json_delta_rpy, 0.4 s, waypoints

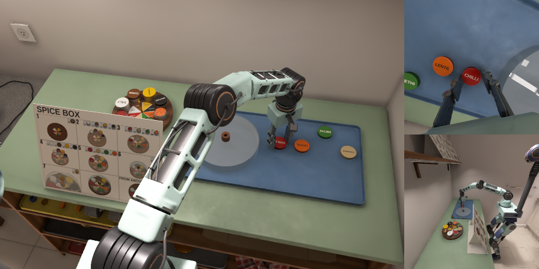R 632 -267 27, 0 -1 -100, -60 80 -1, 50. Base. Camera -153 -221 1043, 59 18 -79, 22 -97 -6

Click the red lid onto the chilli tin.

{"arm": {"position": {"x": 0.2, "y": 0.4, "z": 15.0}, "rotation": {"roll": 0.0, "pitch": -0.1, "yaw": 0.0}, "grip": 0.29}, "base": {"forward": 0.0, "left": 0.1, "turn_left": 0.0}}
